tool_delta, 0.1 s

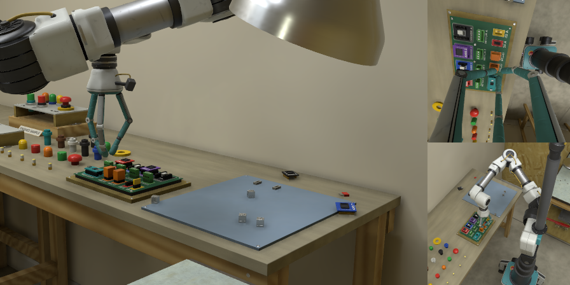R -257 328 1349, 0 100 0, -89 0 -45, 12, tips 0 -12 199, 11 6 199, -11 6 200. Base. Camera 418, 0 22 98, 100 -2 0

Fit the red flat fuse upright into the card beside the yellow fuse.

R500499500500500500501t500500500i500500500m500500500 B490451534
